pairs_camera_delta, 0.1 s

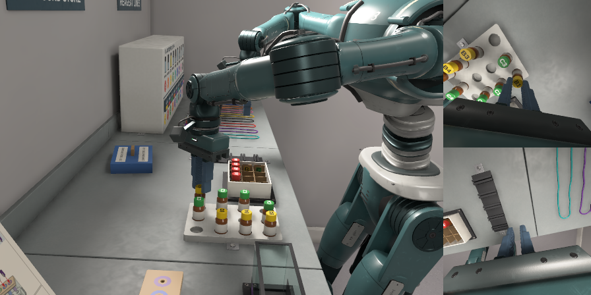R 78 -114 1236, -4 94 33, 3 -33 94, 13. L -43 80 866, -5 95 32, -69 -26 67, 20. Base. Camera 426, 5 -95 -32

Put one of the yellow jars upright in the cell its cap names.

R: position x=+0 y=+0 z=+0 | L: position x=+3 y=-33 z=-10 grip=-20 | base forward=+0 left=+0 turn_left=+0.0
